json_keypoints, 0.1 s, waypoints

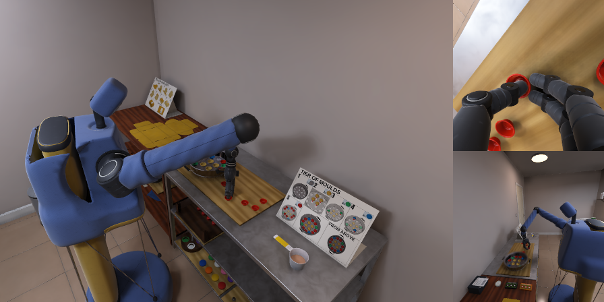R 642 -156 35, -14 -20 -97, 55 80 -25, 1, tips 0 -13 176, 15 11 177, -15 11 177. Base. Camera 60 -1252 1093, 39 76 -52, 90 -44 2
{"arm": {"points": [659.0, -131.3, 151.1, 636.5, -164.1, 37.4, 648.2, -147.0, 32.2], "thumb": [0.0, -13.0, 176.4], "index": [15.2, 10.9, 177.4], "middle": [-15.2, 10.9, 177.4]}, "base": [0.0, 0.0, 0.000]}

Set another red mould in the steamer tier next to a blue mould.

{"arm": {"points": [658.3, -132.3, 150.2, 635.8, -165.0, 36.4, 647.0, -148.7, 31.4], "thumb": [0.0, -9.0, 176.4], "index": [15.2, 8.0, 177.5], "middle": [-15.2, 8.0, 177.5]}, "base": [-0.1, 0.5, 0.000]}
